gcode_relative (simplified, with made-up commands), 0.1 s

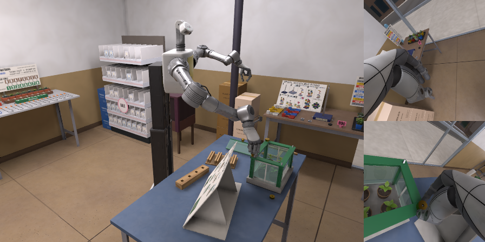R 563 -496 182, 1 2 -100, 34 -94 -1, 9, tips 16 32 134, 17 67 135, 7 47 74, -11 43 66. L 523 457 385, 0 0 -100, -98 -19 0, 18, tips 16 -34 134, 26 -68 135, 7 -68 135, -11 -44 71. Base. Camera 441 -1721 851, -21 91 -37, 98 21 -2

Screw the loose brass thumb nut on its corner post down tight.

T1 G91 G1 X0.0 Y0.0 Z0.0 A-0.1 B0.1 C-9.4 S0.0
T1 M100 (middle) 0.0 0.1 -1.1
T1 M100 (ring) 0.0 0.1 -1.0
T2 G91 G1 X0.0 Y0.0 Z0.0 A0.0 B0.0 C0.0 S17.8
